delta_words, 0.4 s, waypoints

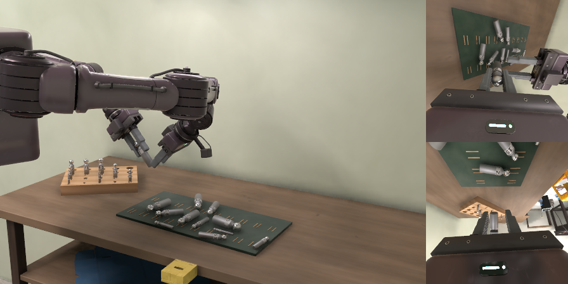R -149 427 1398, -58 74 34, -46 5 -89, 36. L -205 408 1442, 57 74 -36, 62 -68 -40, 22. Base. Camera 586, 0 25 97, 100 -2 0

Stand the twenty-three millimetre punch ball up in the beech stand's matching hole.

R right 1 down 35 away 3 tipaway 2 ccw 21 tipright 16 L left 68 down 8 away 98 tipaway 9 cw 3 tipleft 13 close 22 B500500500
